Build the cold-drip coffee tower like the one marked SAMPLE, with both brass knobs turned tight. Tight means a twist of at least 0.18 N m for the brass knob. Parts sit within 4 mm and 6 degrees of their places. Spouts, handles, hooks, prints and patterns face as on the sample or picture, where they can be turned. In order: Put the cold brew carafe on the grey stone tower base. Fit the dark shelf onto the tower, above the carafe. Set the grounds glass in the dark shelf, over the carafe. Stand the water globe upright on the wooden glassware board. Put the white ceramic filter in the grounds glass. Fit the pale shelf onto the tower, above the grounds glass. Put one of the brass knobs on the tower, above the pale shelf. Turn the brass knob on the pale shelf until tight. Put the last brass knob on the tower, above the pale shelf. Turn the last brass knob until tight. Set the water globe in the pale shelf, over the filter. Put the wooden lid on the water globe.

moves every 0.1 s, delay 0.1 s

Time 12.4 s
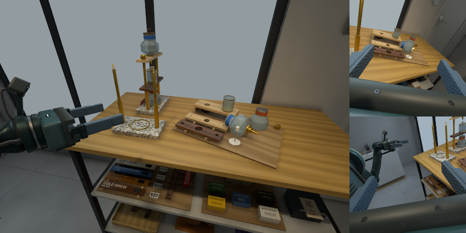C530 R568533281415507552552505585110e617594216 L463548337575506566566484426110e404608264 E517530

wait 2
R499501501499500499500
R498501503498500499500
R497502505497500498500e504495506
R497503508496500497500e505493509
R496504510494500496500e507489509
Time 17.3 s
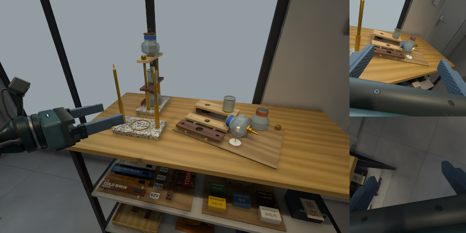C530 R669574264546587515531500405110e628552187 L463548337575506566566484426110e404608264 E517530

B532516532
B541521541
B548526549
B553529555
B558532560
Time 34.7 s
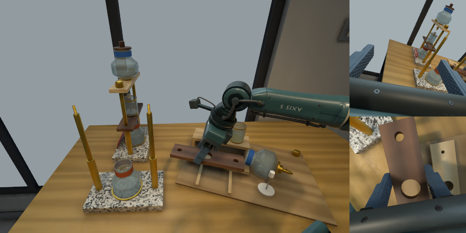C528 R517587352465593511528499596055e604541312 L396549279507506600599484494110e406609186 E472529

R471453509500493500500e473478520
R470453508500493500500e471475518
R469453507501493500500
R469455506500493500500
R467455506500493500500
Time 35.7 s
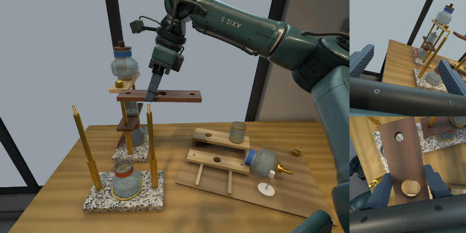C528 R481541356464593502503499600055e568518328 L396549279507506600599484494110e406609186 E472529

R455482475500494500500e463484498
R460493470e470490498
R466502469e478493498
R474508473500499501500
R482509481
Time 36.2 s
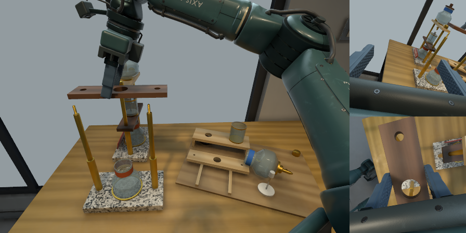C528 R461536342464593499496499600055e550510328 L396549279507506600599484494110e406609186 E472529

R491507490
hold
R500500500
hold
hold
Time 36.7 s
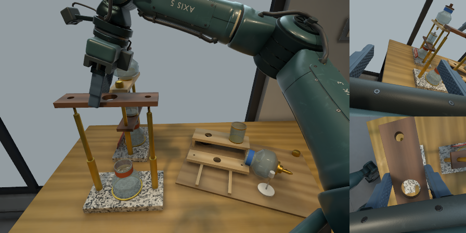C528 R457538339463593499495499600055e548510328 L396549279507506600599484494110e406609186 E472529

R500504500
R501508501
R501511501500501499500
R500511500
R500511499
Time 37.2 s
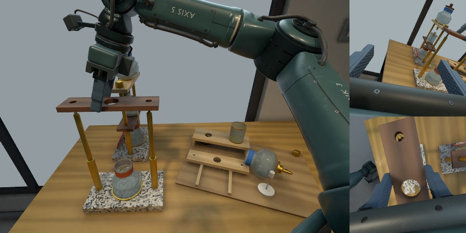C528 R457541339464593499496499600055e548511328 L396549279507506600599484494110e406609186 E472529

R500511500
R500511501
R500510500
R500506500
hold
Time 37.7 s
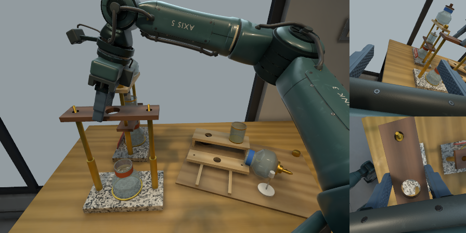C528 R457547339464593499496499600055e549514329 L396549279507506600599484494110e406609186 E472529

hold
hold
R500504500
R500508500
R500512500
R500515500
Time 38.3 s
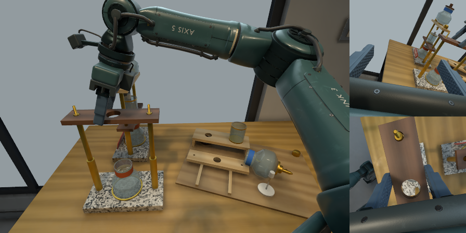C528 R457549339464593499496499600055e549515330 L396549279507506600599484494110e406609186 E472529

R500523500
R500530500
R500534500
R500534500e504510503
R500534500
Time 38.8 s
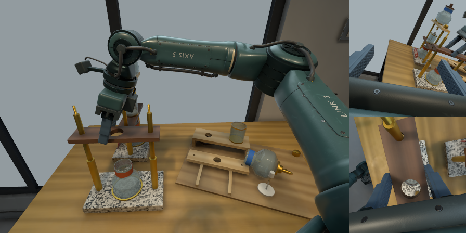C528 R457564339464593499496499600055e551520332 L396549279507506600599484494110e406609186 E472529

R500534500
R501529500
R501523500
R500515500
R500511500
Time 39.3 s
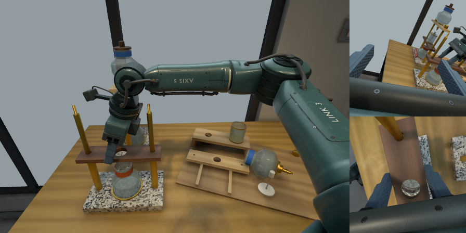C528 R457579339464593499496499600055e552526334 L396549279507506600599484494110e406609186 E472529

R500506501
hold
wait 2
R500502500500500500512
hold
hold
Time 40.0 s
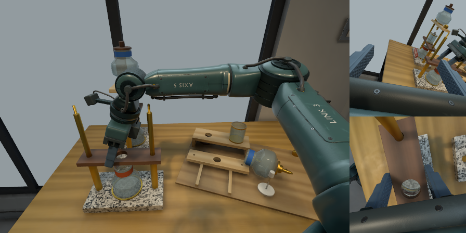C528 R457580339464593499496499600058e552527334 L396549279507506600599484494110e406609186 E472529

hold
R500499500
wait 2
R500487501
R500473503
R499460510
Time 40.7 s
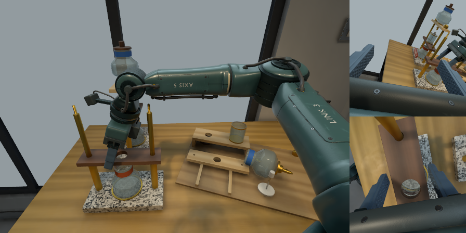C528 R457579339464593499496499600067e552527334 L396549279507506600599484494110e406609186 E472529

R499455518500502500500
R503456523500508500500
R509463524500514500500
R516472524500517500500e509484494
R522479524500519500511
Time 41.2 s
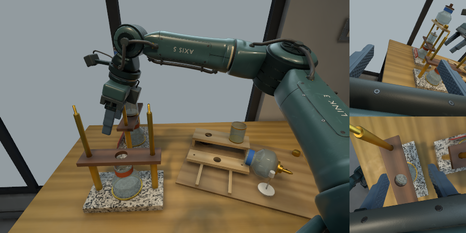C528 R458558348464593503506499600067e551519332 L396549279507506600599484494110e406609186 E472529

R530486522500520500500
R536491522500520500500
R541497520500520500500
R543501519500520500500
R546506518500520500500
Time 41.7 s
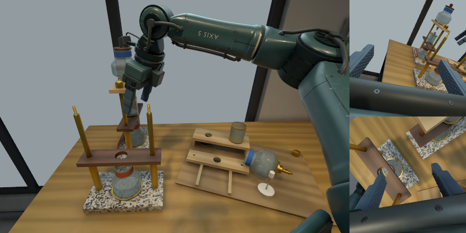C528 R472551359466593514537500593078e563516329 L396549279507506600599484494110e406609186 E472529

R548508517500520500500
R551511515500520500500e536507488
R551512514500520500500
R552513514500520500500
R552514513500520499500
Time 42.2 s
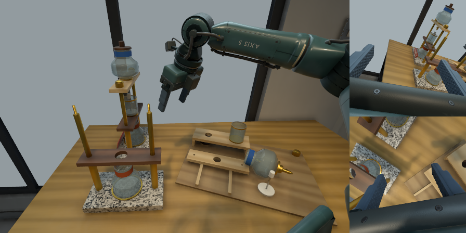C528 R500555369474593526571500570078e582520324 L396549279507506600599484494110e406609186 E472529

R553516513500520499500
R551516512500519500500
R552517512500520500500
R552517512500520500500
R550518513500519499500e520513485
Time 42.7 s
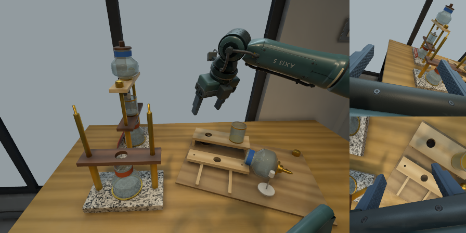C528 R528563375485593534591500540078e598529316 L396549279507506600599484494110e406609186 E472529

R550520513500520499500
R549522514501519500500
R547524514500516500500
R539523513500510500500
R528520510
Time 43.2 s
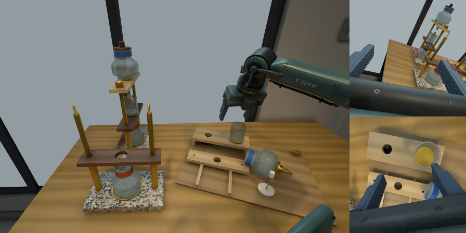C528 R551573382496593538599500511078e607537309 L396549279507506600599484494110e406609186 E472529

R515512506
hold
hold
hold
hold
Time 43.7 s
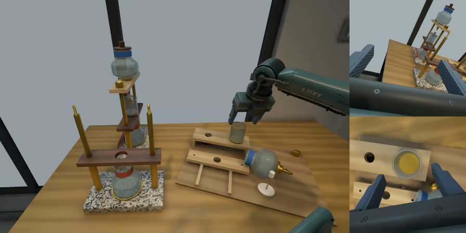C528 R562580385498593538600500505078e609540306 L396549279507506600599484494110e406609186 E472529

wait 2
R499500500
hold
R499500499
hold
R500500500500501500500
R500505503
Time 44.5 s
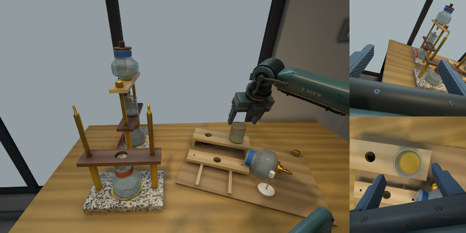C528 R561580385498593538600500505078e609540307 L396549279507506600599484494110e406609186 E472529

R500516506
R500525509
R500529511
R500525510
R500517507
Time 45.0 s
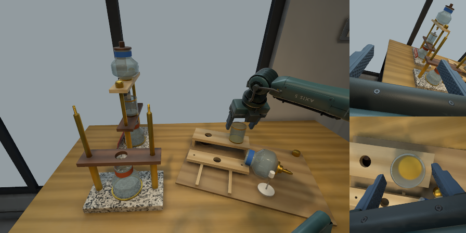C528 R561589389498593537600500504078e608540308 L396549279507506600599484494110e406609186 E472529

R500509504
R500504501
hold
hold
R500500500500500500460
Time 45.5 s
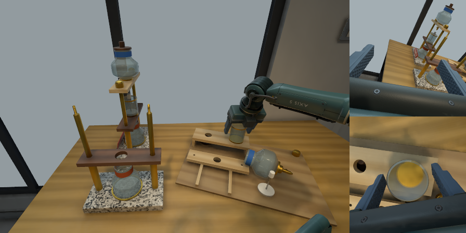C528 R561594391498593538600500504078e607541309 L396549279507506600599484494110e406609186 E472529

R500500500500500500460
R500500500500500500460
R500500500500500500460
R500500500500500500460
R500500500500500500490
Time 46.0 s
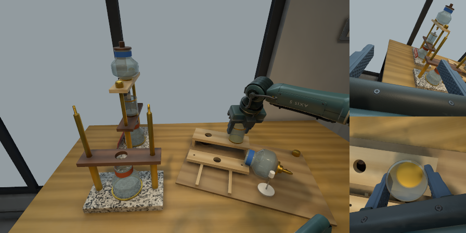C528 R561594391498593538600500504056e607541309 L396549279507506600599484494110e406609186 E472529

R500500500500500500490
R500500500500500500490
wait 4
R500490500
R499479500
R499472500
R496471499e497491502
R485470495e495489504
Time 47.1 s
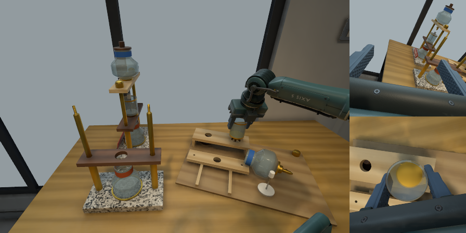C528 R561587390498593538600500504056e607540309 L396549279507506600599484494110e406609186 E472529

R471467490e491485507
R461470485500499500500
R455472484500498500500
R452475483500496500500
R452476483500496500500
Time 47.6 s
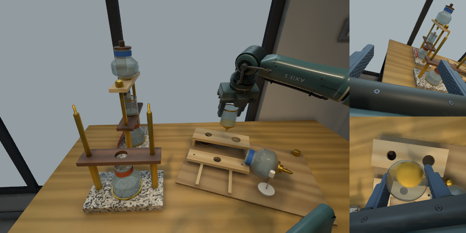C528 R546571385498593538600500505056e601532314 L396548279507506600599484494110e405609186 E472529

R451477482500496500500
R451479482500496500500
R451481482500495500500e472478512
R450482482500495500500e470477511
R450482481500496501500e468479510
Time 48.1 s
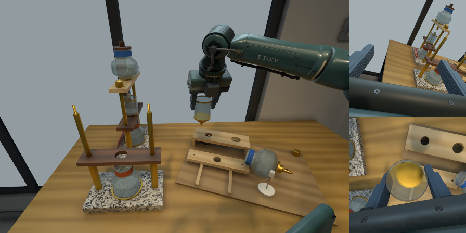C528 R520560375495592538599500513056e588522321 L396549279507506600599484494110e406609186 E472529

R450483481500496501500e465481509
R450484480500496500500
R450486479500495500500
R451490477500495500500
R451494475500495500500
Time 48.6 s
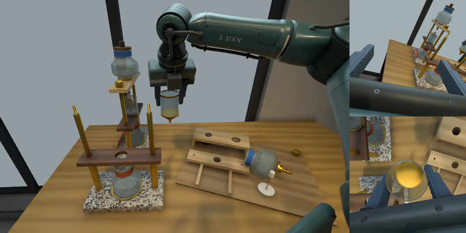C528 R493551365492592537598500521056e569512325 L396549279507506600599484494110e406609186 E472529

R453500472500496500500
R455506469500497501500e464490499
R462514466500498501500
R470519466
R479521473
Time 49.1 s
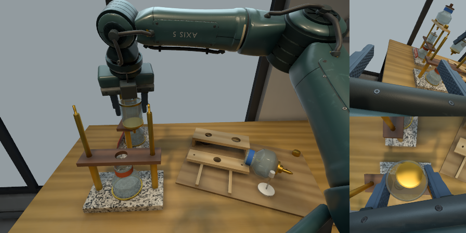C528 R469553350490592537596500527056e550507326 L396549279507506600599484494110e406609186 E472529

R486519481
R494511490
hold
hold
hold
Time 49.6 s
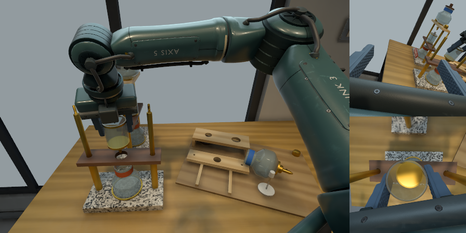C528 R463560341489592537596500527056e544508326 L396549279507506600599484494110e406609186 E472529

R500500500
hold
hold
R500500500
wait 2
R500504500
R500507500
R501509500
R501509500
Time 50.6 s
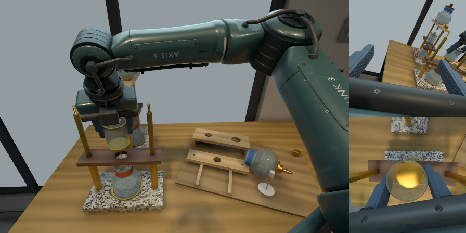C528 R463562341489592537596500527056e544508327 L396549279507506600599484494110e406609186 E472529

R500510500
R500510500
R500509499
R500509499
R500509500
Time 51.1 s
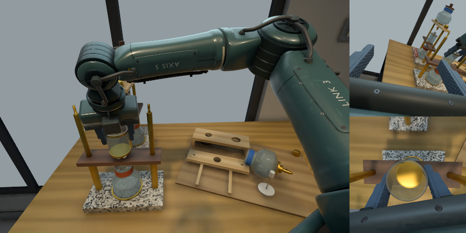C528 R463567341489592537596500527056e543510328 L396549279507506600599484494110e406609186 E472529

R500508500
R500505500
hold
R500502500
hold
R500502500500500500512
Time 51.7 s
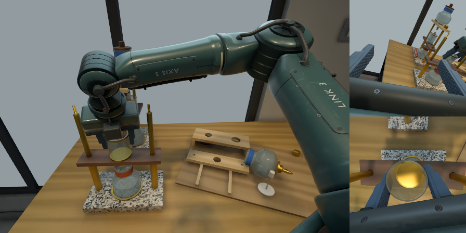C528 R463570341489592537596500527056e543512328 L396549279507506600599484494110e406609186 E472529

hold
R500502500
hold
hold
hold
R501488497
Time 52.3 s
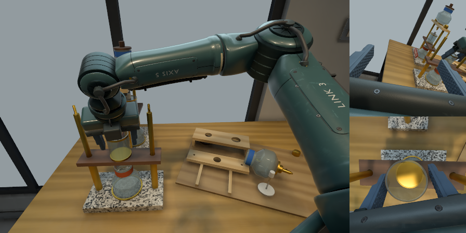C528 R463570341489592537596500527068e543512328 L396549279507506600599484494110e406609186 E472529

R502476493
R506472489
R511476486
R519485481e517488493
R525493478501499501500
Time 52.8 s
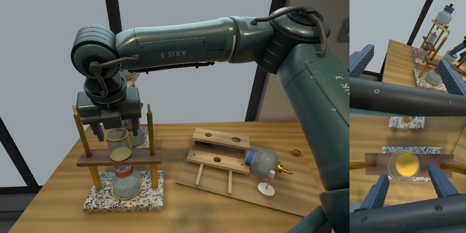C528 R466560336489592537596501527068e546507326 L396549279507506600599484494110e406609186 E472529

R530500479501496503500
R534505484500492504500
R540510495502489504500
R544513506505487504508
R547516516507486500500
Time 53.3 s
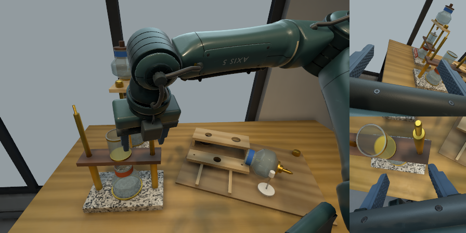C528 R484561329479590538592505539068e566509325 L396549279507506600599484494110e406609186 E472529

R547517523507487494500e552527488
R545518527504490489500e539521487
R543517527501492485500
R541517525497494483500
R537516522493495483500
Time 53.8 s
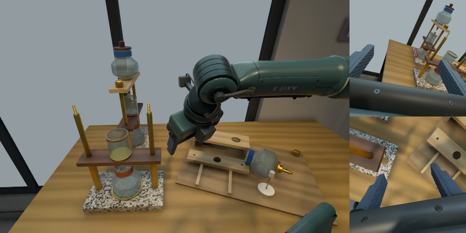C528 R508571341485590540581488557076e591523319 L396549279507506600599484494110e406609186 E472529

R533514519491496483500
R530512517490496484500
R527511515488496485500
R526511514487497486500e494498504
R525511512487497486500
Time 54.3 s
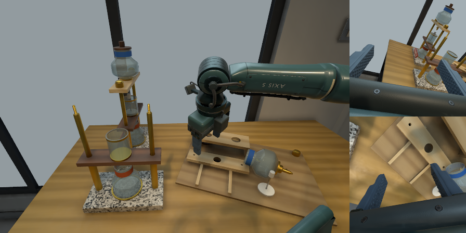C528 R524578350509597522572478566076e592526319 L396549279507506600599484494110e406609186 E472529

R525509512486496487500
R524510511485496488500
R523510511485497489500
R522509511485496489500
R523509511485495489500
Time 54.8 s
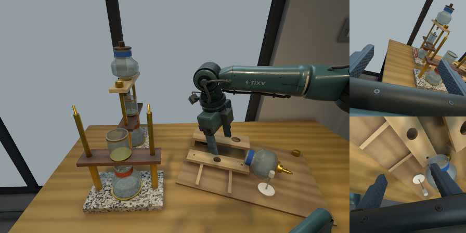C528 R536582356529596500563481575076e588526323 L396549279507506600599484494110e406609186 E472529

R524510511485495490500
R525511511485495491500
R528513512484494491500
R529515513485494492500e487504507
R529517512490496495500e494505504
